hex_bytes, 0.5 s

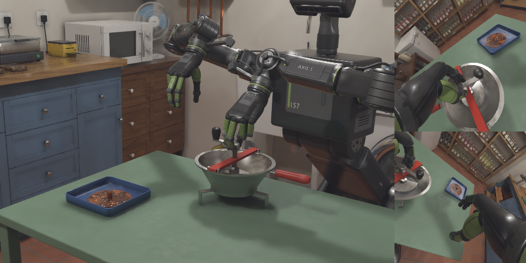R -25 317 1443, 0 100 0, -63 1 -77, 73, tips 15 3 124, 24 91 125, 7 90 125, -10 40 66, -21 39 59. L 104 380 1235, -7 99 9, 61 -3 79, 15, tips 15 -31 124, 24 -60 126, 6 -61 125, -10 -43 56, -22 -42 51. Base. Camera 531, 1 27 96, 100 -2 0

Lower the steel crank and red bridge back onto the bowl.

8008008008008008003E98008008008008008008008008008008008008008008007EE7FF89B800800800FEF800800800800800800800800800800800800800800800800800800
